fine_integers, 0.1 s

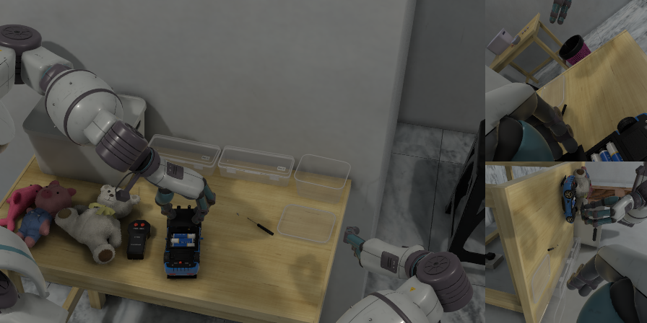R 905 -247 137, 63 59 -50, -69 73 0, 119, tips 21 -14 152, 29 128 154, 6 130 155. L 604 90 96, 11 16 -98, -88 47 -2, 37, tips 19 -26 154, 34 -81 155, 10 -85 155. Camera 67 -1087 1388, 38 65 -66, 86 -50 0
90532,-24664,13660,-7863,19804,4525,11900,2149,-1405,15170,2935,12763,15423,568,13030,15474,60417,9050,9573,-15290,25377,1268,3683,1898,-2584,15367,3438,-8086,15496,971,-8527,15547

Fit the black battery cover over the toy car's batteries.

90527,-24665,13659,-7860,19805,4523,11900,2167,-1407,15170,2946,12943,15394,524,12977,15474,60072,8394,8973,-15288,25377,1268,2233,2274,-4394,15025,3324,-7396,15322,911,-7640,15247
